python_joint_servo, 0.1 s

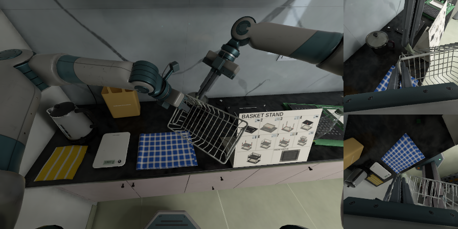R joints 104 41 -95 97 130 -79 98, 561 -119 1202, -26 47 -84, -72 -67 -15, 3. L joints 97 28 -91 127 67 -59 63, 538 -62 1152, 33 -54 -77, -72 -67 16, 5. Torso joints 803. Base. Head 0 46. Camera 138 1 1529, 69 0 -72, 0 -100 0
right.servo_j([1.812, 0.723, -1.654, 1.688, 2.272, -1.375, 1.702])
right.gripper.move(0.003)
left.servo_j([1.685, 0.492, -1.593, 2.209, 1.172, -1.036, 1.094])
left.gripper.move(0.005)
torso.move(0.803)
base.move(0.000, 0.000, 0.000)
head.move(-0.001, 0.801)

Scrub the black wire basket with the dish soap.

right.servo_j([1.792, 0.747, -1.634, 1.621, 2.344, -1.437, 1.665])
right.gripper.move(0.000)
left.servo_j([1.669, 0.506, -1.589, 2.218, 1.136, -1.011, 1.083])
left.gripper.move(0.000)
head.move(-0.003, 0.801)
